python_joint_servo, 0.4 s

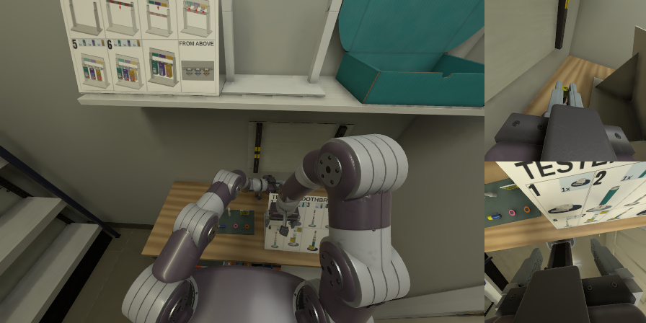R joints -12 16 10 134 0 20 12, 325 -132 1094, 0 0 -100, 0 -100 0, 94. L joints -22 75 10 62 -64 -58 29, 576 -199 1029, 27 -93 -26, -96 -28 -1, 13. Torso joints 856. Base. Camera 25 3 1736, 71 4 -70, 5 -100 0
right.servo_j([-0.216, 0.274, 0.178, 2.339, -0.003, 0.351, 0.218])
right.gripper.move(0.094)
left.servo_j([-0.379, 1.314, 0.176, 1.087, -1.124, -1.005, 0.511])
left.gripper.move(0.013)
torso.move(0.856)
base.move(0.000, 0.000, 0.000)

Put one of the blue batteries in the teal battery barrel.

left.servo_j([-0.368, 1.390, 0.187, 1.025, -1.058, -1.109, 0.457])
left.gripper.move(0.000)
